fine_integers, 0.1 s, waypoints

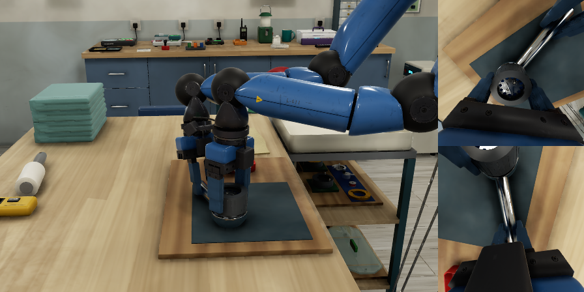R 597 -176 32, -7 30 -95, 98 22 0, 24. L 568 -46 67, 2 -1 -100, -77 -64 -1, 71. Base. Camera 734 748 473, -17 -92 -34, -98 18 -1
59696,-17578,3163,-18027,-22537,-2805,2416,56762,-4600,6653,28433,-13315,323,7097,0,0,0

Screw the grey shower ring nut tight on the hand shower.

59720,-17597,3150,-18109,-22400,-2809,1167,56780,-4609,6620,24135,-20115,-10,5905,-56,16,-7
